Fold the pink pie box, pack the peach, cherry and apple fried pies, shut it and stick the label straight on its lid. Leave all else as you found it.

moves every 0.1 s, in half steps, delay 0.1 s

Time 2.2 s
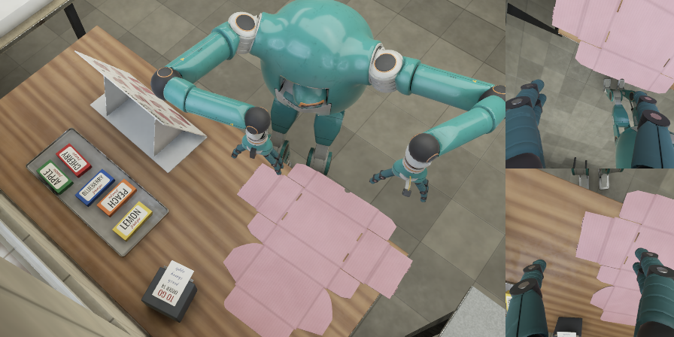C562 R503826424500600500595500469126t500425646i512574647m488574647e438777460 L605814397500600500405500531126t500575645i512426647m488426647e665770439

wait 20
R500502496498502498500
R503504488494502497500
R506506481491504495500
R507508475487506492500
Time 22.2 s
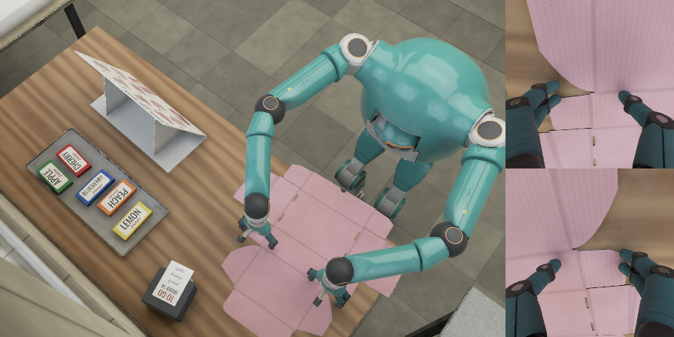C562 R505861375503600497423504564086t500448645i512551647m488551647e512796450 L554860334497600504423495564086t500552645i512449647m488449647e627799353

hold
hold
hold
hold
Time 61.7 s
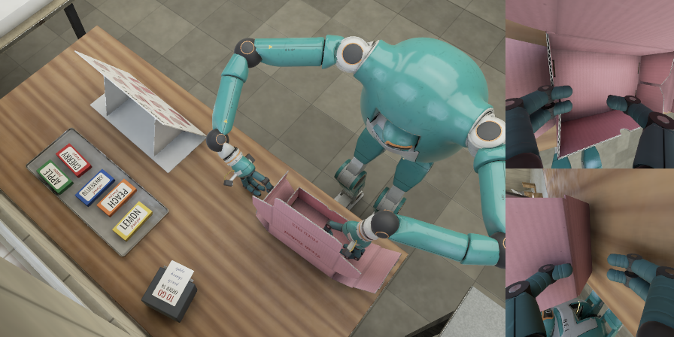C562 R514852407566555449456583533045t500469629i512531631m488531631e495798505 L562846366458591508429462560044t500531629i512470631m488469631e659792343

R543482461505500505500 Li500496502
R543482463507500507500t500500501
R543482463509500511500 Lm500486504
R538488467512502520500
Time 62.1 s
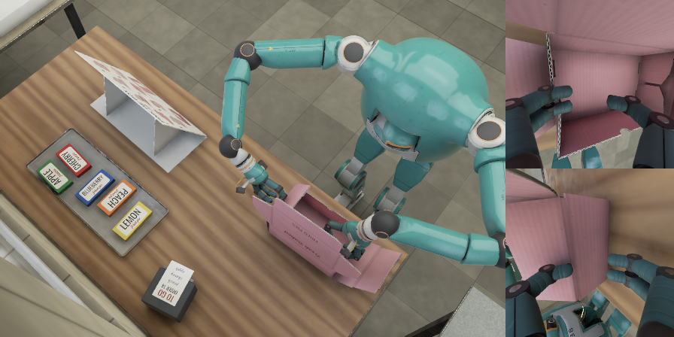C562 R522848401564560451453580536044t500469629i512531631m488531631e495796501 L562846366459591508429462560044t500531629i512470631m488469631e659792343

R534500472512502530500e502452464
R527516481512502546500t500498502
R515526490511504558500
R509530493512508562500
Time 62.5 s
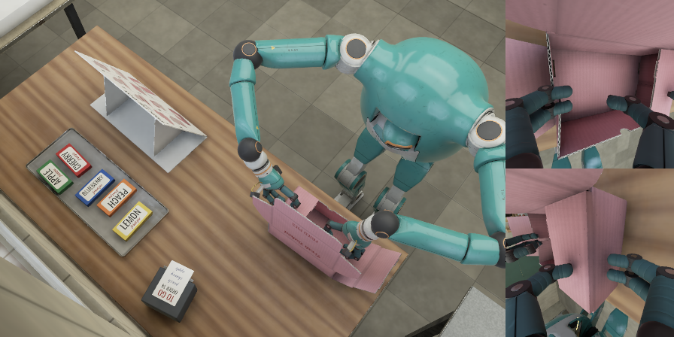C562 R529848396548576456437565543045t500469629i512531631m488530631e496786493 L562846366458591509429462560044t500531629i512470631m488469631e659792343

R505530495512512562500 Lm500487504
R501532494512516562500 Lm500487505
R499530494509516558500 Li500497502
R497518492503510539500t500502500 Lm500488505
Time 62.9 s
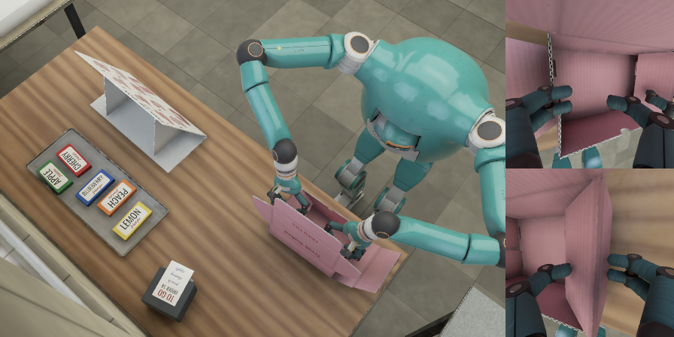C562 R530854395506592461419528552046t500467630i512531631m488530631e499775482 L562846366459591508429462560044t500531629i512470631m488469630e659792343

hold
hold
Rt500503499
Rt500499500i500496500m500497500
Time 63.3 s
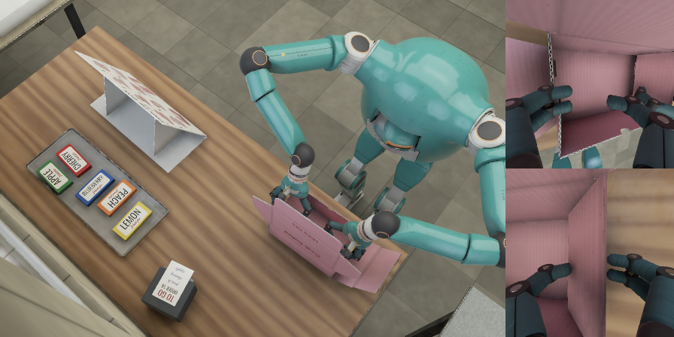C562 R530857394489592461418513556046t500467630i512531631m488530631e501774476 L562846366459591508429462560044t500531629i512470631m488469630e659792343

R496504500501502504500i500495500m500495500
R494504499501504506500i500494499m500495500 Lm500488505
R494506497501504508500i500494500m500495500 Lm500489506
R494506499501504510500i500495500m500495500 Li500497501
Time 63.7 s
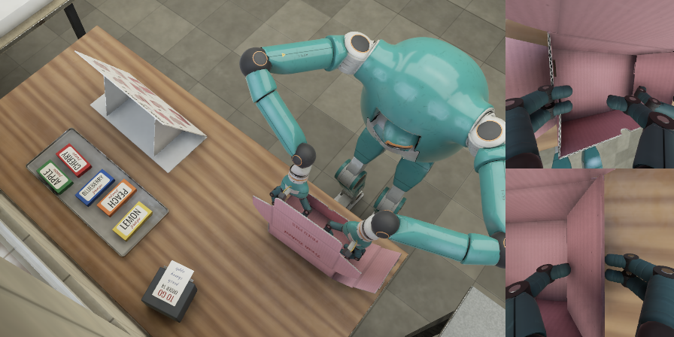C562 R529857395486591462419511557044t500466630i512526631m488527631e501774475 L562846366459591508429462560044t500531629i512470631m488469630e659792343

R494506499501502508500i500495500m500495500
R494506499501502508500i500500499m500495500
R494506499501504508500i500499500m500499500
R494506497501504508500t500506499i500497499m500498499
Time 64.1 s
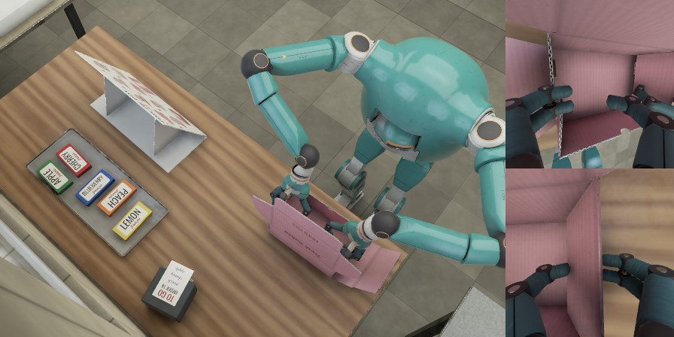C562 R528857395479590462419506559039t500465630i512522631m488521631e502774473 L562846366459591508429462560043t500531629i512470631m488471631e659792343

R494506497501504510500t500510497i500493497m500495497 Lm500486505
R494506499501504510500
R494504501499502508500t500507497i500495498
R496504501497502508500t500508497i500493499m500493499 Lm500485505
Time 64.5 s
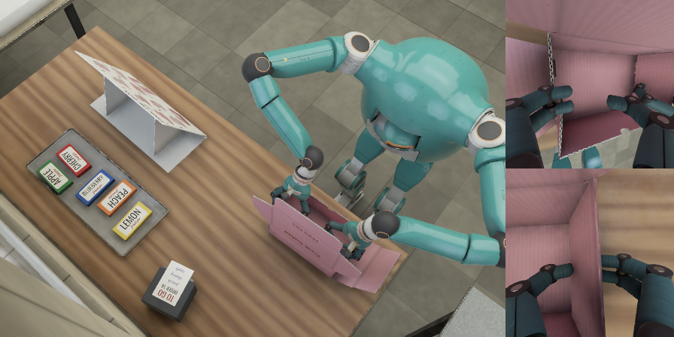C562 R527858395472589463421500561030t500471629i512518629m488518629e503774470 L562846366459591509429462560043t500531629i512470631m488472631e659792343

R494504501497502508500t500509497i500493499m500493499
R494504503497502508500t500510497i500492499m500493499
R494504503497502508500t500511497i500492498m500492499
R494506503497502508500t500513495i500492497m500492498 Li500498501m500485505
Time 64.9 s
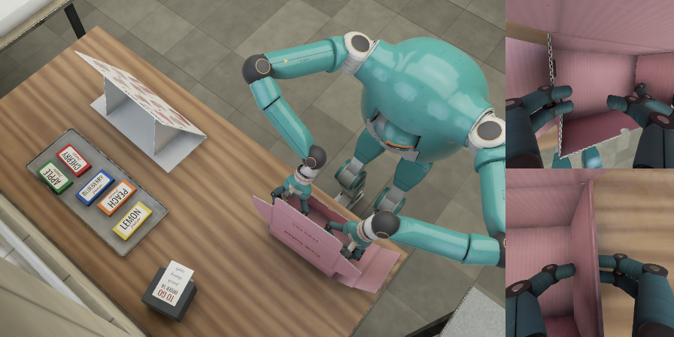C562 R526858396467586461422498562024t500473629i512514629m488514629e503775470 L562846366459591509429462560043t500531629i512470631m488471631e659792343

R492506503497502506500t500514495i500491497m500492498
R492506503t500514494
Rt500514494m500493498 Lm500484505
hold
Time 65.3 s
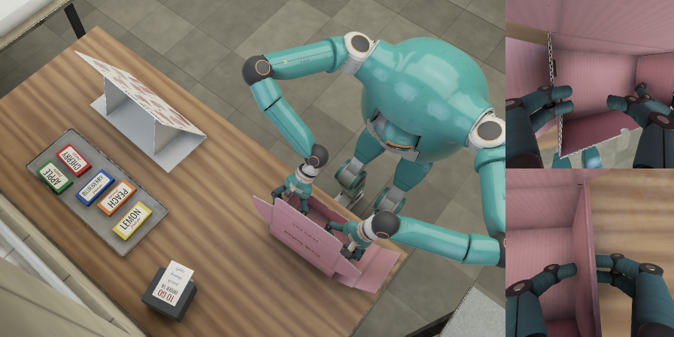C562 R526858396463584459422496563019t500475630i512511629m488511629e503776469 L562846366459591509429462560043t500531629i512470631m488471631e659792343

hold
hold
hold
R494504501
R494504501500500500500
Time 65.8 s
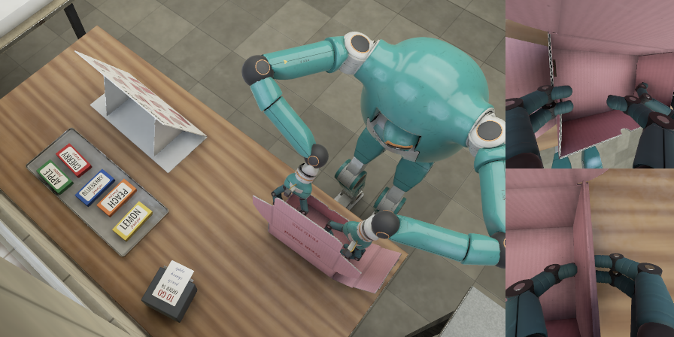C562 R526858396463584459422496563018t500475630i512510629m488510629e503776470 L562846366459591509429462560044t500531629i512470631m488471631e659792343

R494504501 Lm500484505
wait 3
Li500499501
hold
hold
R494504501t500514493m500496499
R494504501500500500500
hold
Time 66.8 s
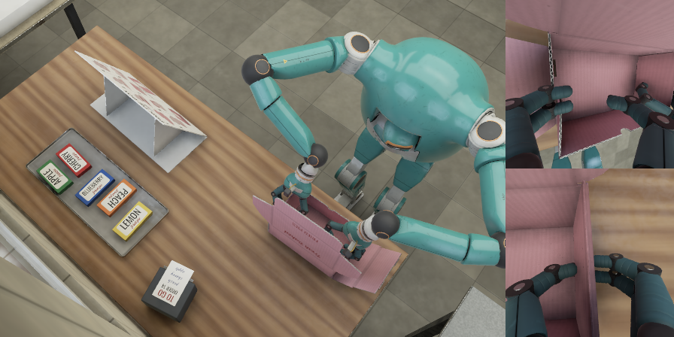C562 R526858396464584459422497562018t500475630i512510629m488510629e503776470 L562846366459591509429462560044t500531629i512470631m488470631e659792343

hold
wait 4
R494504501500500500500
hold
hold
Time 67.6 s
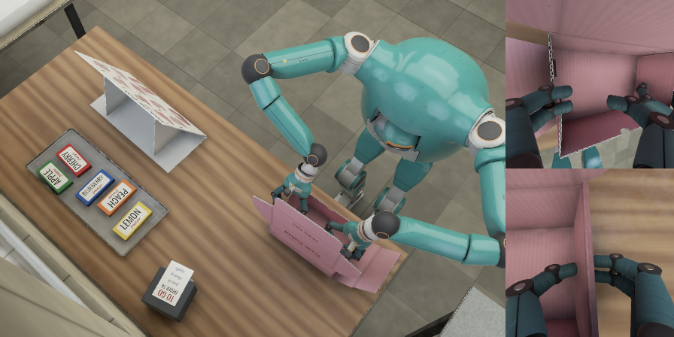C562 R526858396465584458421498562018t500475630i512510629m488510629e502776471 L562846366459591509429462560044t500531629i512470631m488470631e659792343

hold
R494506501t500516490i500492495m500494497
R494510501t500517489i500491495m500493497
R494512501t500520489i500488495m500490497
R496512501i500489496
